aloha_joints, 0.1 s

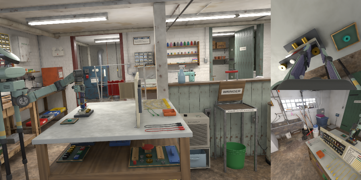R joints -41 104 73 89 76 107 162, 749 -49 997, 0 0 -100, -56 -83 0, 30. Torso joints 617. Base. Camera 1144 -1888 1316, 5 99 -13, 100 -6 -6
[-0.709, 1.811, 1.276, 1.547, 1.328, 1.859, 2.822, 0.25, 0.617, 0.000, 0.000, 0.000]

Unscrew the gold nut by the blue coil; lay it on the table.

[-0.710, 1.813, 1.278, 1.547, 1.326, 1.857, 2.796, 0.16, 0.617, 0.000, 0.000, 0.000]
